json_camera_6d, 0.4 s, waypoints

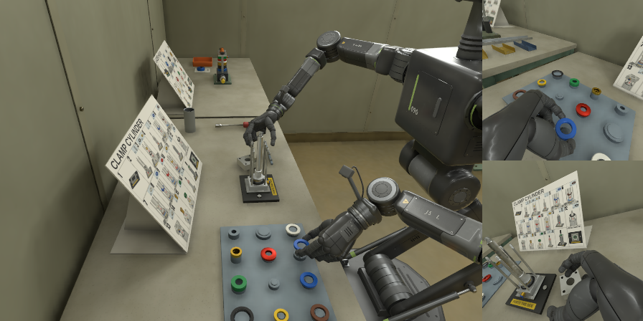R 74 -63 1110, 6 90 -44, -100 2 -8, 60, tips 15 9 124, 24 84 125, 6 84 125, -10 40 66, -22 39 59. L 151 207 759, -60 45 66, 48 -45 75, 22, tips 15 -20 124, 15 -71 125, 7 -43 69, -10 -41 61, -21 -40 56. Base. Camera 614, 2 -85 -53
{"right": {"position": [0.074, -0.063, 1.110], "rotation": [0.065, -0.439, -0.896, -0.996, 0.023, -0.083], "gripper": 0.060, "thumb": [0.015, 0.009, 0.124], "index": [0.024, 0.084, 0.125], "middle": [0.006, 0.084, 0.125], "ring": [-0.010, 0.040, 0.066], "little": [-0.022, 0.039, 0.059]}, "left": {"position": [0.151, 0.207, 0.759], "rotation": [-0.637, -0.769, -0.051, 0.482, -0.449, 0.752], "gripper": 0.022, "thumb": [0.015, -0.020, 0.124], "index": [0.015, -0.071, 0.125], "middle": [0.007, -0.043, 0.069], "ring": [-0.010, -0.041, 0.061], "little": [-0.021, -0.040, 0.056]}, "base": [0.000, 0.000, 0.000]}

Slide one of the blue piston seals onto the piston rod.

{"right": {"position": [0.073, -0.063, 1.111], "rotation": [0.064, -0.439, -0.896, -0.996, 0.024, -0.083], "gripper": 0.060, "thumb": [0.015, 0.009, 0.124], "index": [0.024, 0.083, 0.125], "middle": [0.006, 0.083, 0.125], "ring": [-0.010, 0.040, 0.064], "little": [-0.021, 0.039, 0.059]}, "left": {"position": [0.151, 0.206, 0.759], "rotation": [-0.634, -0.771, -0.059, 0.483, -0.454, 0.749], "gripper": 0.007, "thumb": [0.015, -0.023, 0.124], "index": [0.016, -0.068, 0.125], "middle": [0.007, -0.043, 0.070], "ring": [-0.010, -0.041, 0.062], "little": [-0.021, -0.040, 0.056]}, "base": [0.000, 0.000, 0.000]}
